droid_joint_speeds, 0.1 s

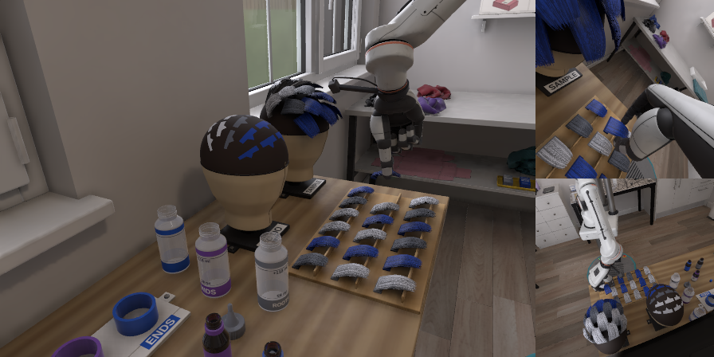R joints -20 39 98 -53 64 92, 613 107 109, -17 9 -98, 37 -91 -15, 17, tips 21 39 176, 22 93 178, 9 62 95, -14 58 84, -30 58 76. Torso joints 541. Base. Camera 222 884 449, 66 -64 -39, -71 -71 -4

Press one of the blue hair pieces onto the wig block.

[0.09, -0.46, 0.31, 0.54, -0.73, -0.19, 0.98, 0.000, 0.000, 0.000, 0.000, 0.000, 0.000, 0.000, 0.005, -0.013, 0.000, 0.000, 0.000, -0.002, 0.001, -0.011, 0.001, 0.000, 0.000, 0.00]
